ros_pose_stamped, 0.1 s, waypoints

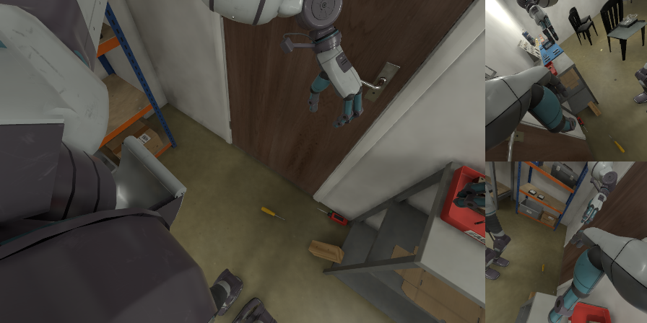R 502 -267 1097, -4 3 -100, 8 100 3, 119, tips 21 -36 139, 30 151 139, 6 151 141. L 574 154 1058, 0 -4 -100, 0 100 -4, 58, tips 21 -19 153, 30 -97 154, 6 -97 155. Base. Head 43 60. Camera 113 46 1502, 36 34 -87, 68 -73 0
right_pose: {position: {x: 0.5024, y: -0.2669, z: 1.0968}, orientation: {x: -0.039, y: -0.999, z: -0.015, w: 0.021}}
right_gripper: {position: 0.1190}
right_thumb: {thumb_x: 0.0214, thumb_y: -0.0356, thumb_z: 0.1394}
right_index: {index_x: 0.0298, index_y: 0.1508, index_z: 0.1392}
right_middle: {middle_x: 0.0057, middle_y: 0.1510, middle_z: 0.1405}
left_pose: {position: {x: 0.5745, y: 0.1541, z: 1.0576}, orientation: {x: -0.001, y: 1.000, z: -0.019, w: 0.002}}
left_gripper: {position: 0.0575}
left_thumb: {thumb_x: 0.0212, thumb_y: -0.0191, thumb_z: 0.1533}
left_index: {index_x: 0.0297, index_y: -0.0971, index_z: 0.1545}
left_middle: {middle_x: 0.0057, middle_y: -0.0969, middle_z: 0.1545}
base: {forward: 0.0000, left: 0.0000, turn_left: 0.000}
head: {pan: 0.750, tilt: 1.050}

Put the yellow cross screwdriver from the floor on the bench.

right_pose: {position: {x: 0.5024, y: -0.2676, z: 1.0967}, orientation: {x: -0.038, y: -0.999, z: -0.017, w: 0.022}}
right_thumb: {thumb_x: 0.0215, thumb_y: -0.0355, thumb_z: 0.1396}
right_index: {index_x: 0.0299, index_y: 0.1503, index_z: 0.1397}
left_pose: {position: {x: 0.5743, y: 0.1525, z: 1.0572}, orientation: {x: -0.001, y: 1.000, z: -0.018, w: 0.002}}
left_gripper: {position: 0.0578}
left_thumb: {thumb_x: 0.0211, thumb_y: -0.0188, thumb_z: 0.1533}
left_index: {index_x: 0.0298, index_y: -0.0973, index_z: 0.1545}
left_middle: {middle_x: 0.0057, middle_y: -0.0970, middle_z: 0.1546}
base: {forward: 0.0004, left: 0.0097, turn_left: -0.002}
head: {pan: 0.740, tilt: 1.046}
